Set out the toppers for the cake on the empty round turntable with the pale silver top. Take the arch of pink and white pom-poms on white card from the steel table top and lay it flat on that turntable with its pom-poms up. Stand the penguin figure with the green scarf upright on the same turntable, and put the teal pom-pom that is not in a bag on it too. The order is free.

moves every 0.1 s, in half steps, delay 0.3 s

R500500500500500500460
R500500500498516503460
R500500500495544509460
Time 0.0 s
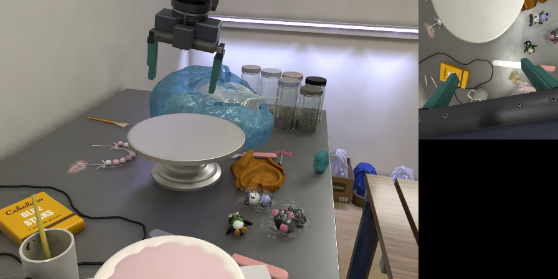C524 R487546420488598518597515484110e611447402

R500498500490574513465
R500498500488596516500
R500498500486610520500
R501500498486616520500e497502461
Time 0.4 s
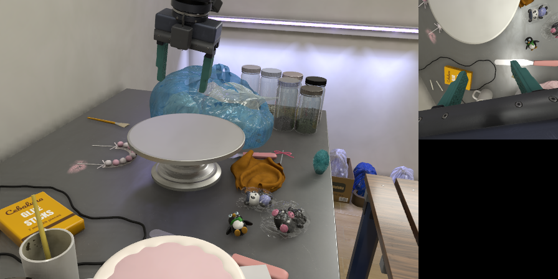C524 R486547420488598518594517470070e611446401

R500500500485618522500e496502459
R500500500485618522500
R500500500485618522500
R500500500485618522500
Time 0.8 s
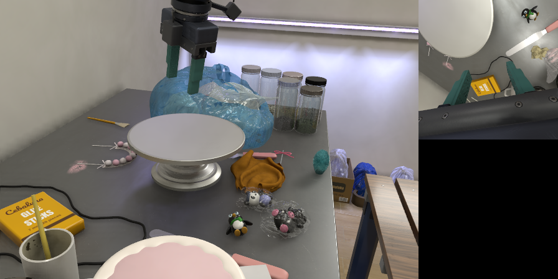C524 R487546420488598518555521419062e611447397

R500500500485618522500
R500500500486618520500e494506458
R500500500486618520500e493508459
R500500500486618520500e496504475
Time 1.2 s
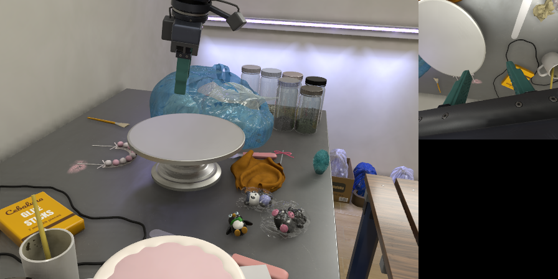C524 R487546420488598517488516402062e610447390

R500498500485618522500e500500493
R500498500485618522500e501500498
R500498500488612521500e502498504
R500500500489600519500e503496518
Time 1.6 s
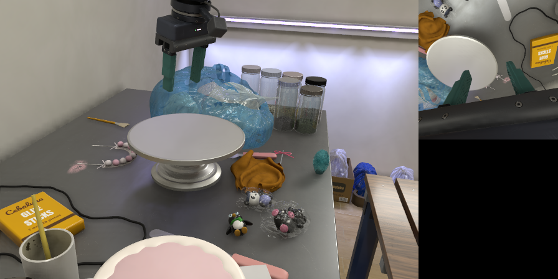C524 R487546420488598518427504432062e609448384

R487506511491576516500e491504527
R466518531491548511500
R445532547492532509500
R432544558492530514500
